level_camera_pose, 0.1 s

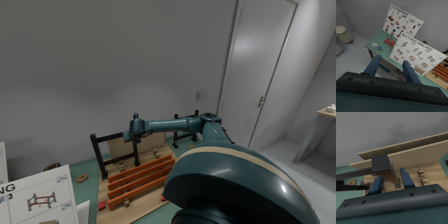R -193 382 527, -33 71 62, 89 1 46, 44. L -487 127 -196, -58 64 50, 66 0 75, 60. Base. Head -61 23. Camera 580, 0 38 92, 100 0 0
R452596382467571562589501546044 L378532201442564550566500575060 B500500500 E500500

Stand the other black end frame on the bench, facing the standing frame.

R452596382467571562589501546004
